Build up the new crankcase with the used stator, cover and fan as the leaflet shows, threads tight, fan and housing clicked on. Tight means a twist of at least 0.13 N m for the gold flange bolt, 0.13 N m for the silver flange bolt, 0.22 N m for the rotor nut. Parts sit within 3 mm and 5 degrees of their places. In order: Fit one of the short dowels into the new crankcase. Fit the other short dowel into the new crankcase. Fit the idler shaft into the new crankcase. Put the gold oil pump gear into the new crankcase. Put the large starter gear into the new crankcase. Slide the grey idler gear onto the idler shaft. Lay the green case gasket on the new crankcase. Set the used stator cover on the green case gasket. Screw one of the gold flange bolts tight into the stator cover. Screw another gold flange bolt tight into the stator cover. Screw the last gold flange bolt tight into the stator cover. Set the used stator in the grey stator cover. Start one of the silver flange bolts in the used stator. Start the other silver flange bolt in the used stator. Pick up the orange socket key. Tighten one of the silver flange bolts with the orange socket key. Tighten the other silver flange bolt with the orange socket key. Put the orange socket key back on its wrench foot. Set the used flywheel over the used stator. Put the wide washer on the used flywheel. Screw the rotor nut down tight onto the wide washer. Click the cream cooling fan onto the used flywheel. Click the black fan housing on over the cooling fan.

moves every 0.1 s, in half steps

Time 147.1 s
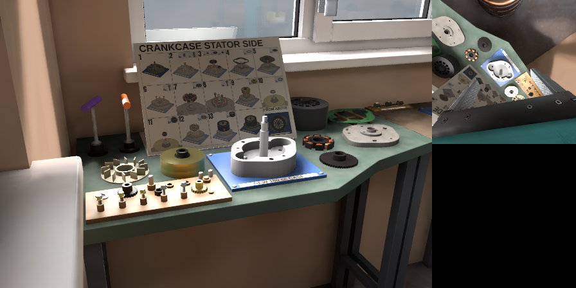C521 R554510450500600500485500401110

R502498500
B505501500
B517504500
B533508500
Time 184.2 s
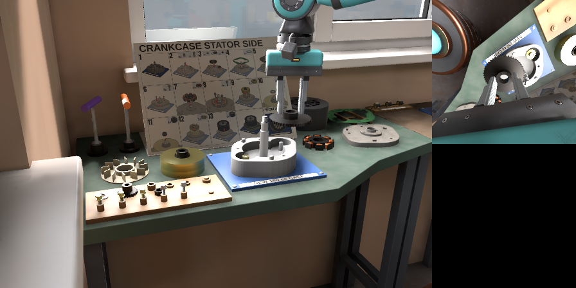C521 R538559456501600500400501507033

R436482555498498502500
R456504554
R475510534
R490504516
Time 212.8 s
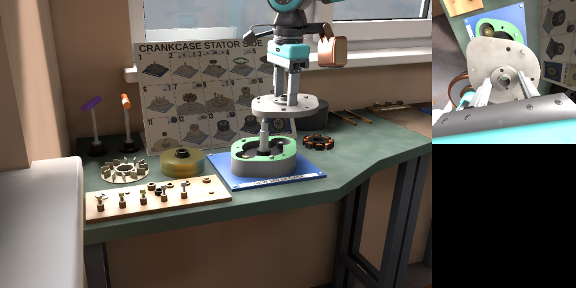C521 R537558468500600500470500595056

R414500469
R452504481
hold
hold
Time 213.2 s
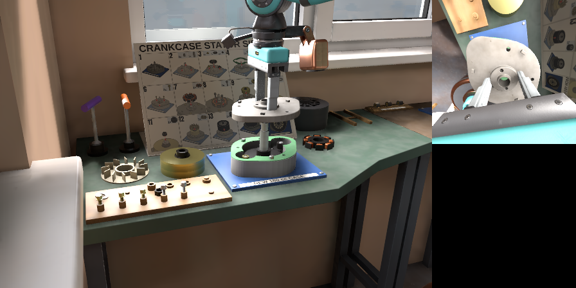C521 R528559465501600500471500596056

hold
hold
R500510498
R500526498
R500542498
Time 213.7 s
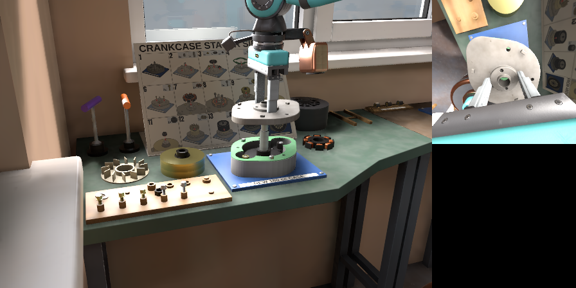C521 R528562465500600500471500596056

R502546498
R502540500
R502530500
R502522500
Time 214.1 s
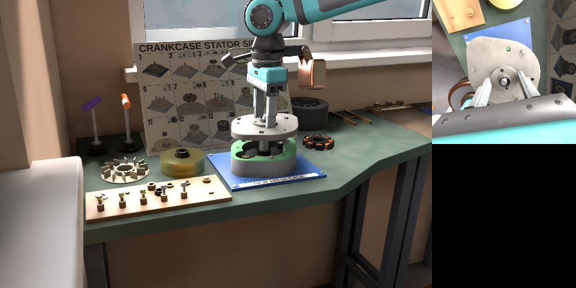C521 R528570466500600500471500596056

R502518498
R502512498
hold
hold
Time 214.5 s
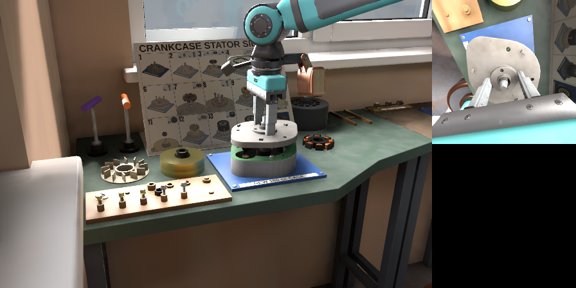C521 R528574465500600500471500596057

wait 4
R504492497
hold
hold
R502492500
hold
hold
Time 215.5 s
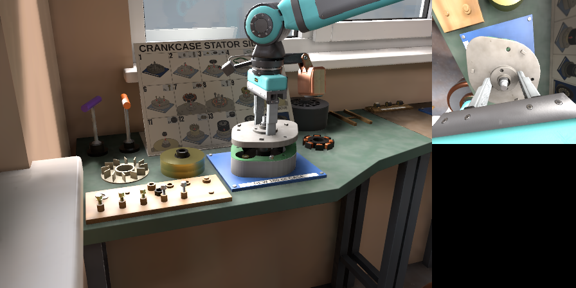C521 R528574465500600500471500596056

R502512498
R502530498
R502538498
R502528500
